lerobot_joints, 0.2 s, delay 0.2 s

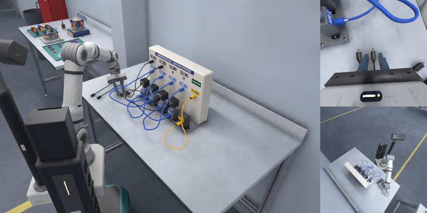R joints 25 17 104 -21 82 142, 399 -245 19, -48 -16 -86, -33 94 1, 30. Torso joints 312. Base. Camera -869 -287 811, 80 -13 -58, -16 -99 0
{"j1.pos": 25.1, "j2.pos": 17.4, "j3.pos": 103.9, "j4.pos": -20.7, "j5.pos": 81.9, "j6.pos": 142.4, "grip.pos": 27, "t1.pos": 311.6, "forward.pos": 0.0, "left.pos": 0.0, "turn_left.pos": 0.0}

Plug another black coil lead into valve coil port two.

{"j1.pos": 25.3, "j2.pos": 17.7, "j3.pos": 104.3, "j4.pos": -20.8, "j5.pos": 81.2, "j6.pos": 142.5, "grip.pos": 0, "t1.pos": 311.6, "forward.pos": 0.0, "left.pos": 0.0, "turn_left.pos": 0.0}
